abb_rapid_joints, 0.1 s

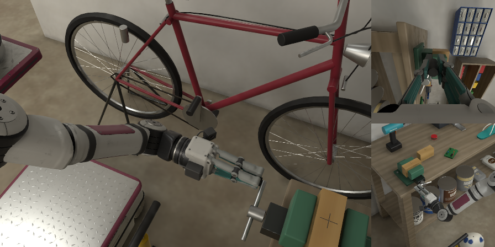R joints 126 94 49 97 -26 -72 40, 191 -716 940, -1 -100 -2, 4 -2 100, 19. Torso joints 529. Camera -188 -741 1589, 55 26 -79, 42 -91 0
MoveAbsJ [125.9,94.1,49.0,97.2,-25.7,-72.3,39.7], vmax, fine, tool0;
g_MoveTo 18.6;
Set_torso [529.1];

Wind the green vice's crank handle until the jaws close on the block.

MoveAbsJ [134.3,96.5,56.4,100.7,-30.1,-66.5,58.1], vmax, fine, tool0;
g_MoveTo 0.1;
Set_torso [530.2];
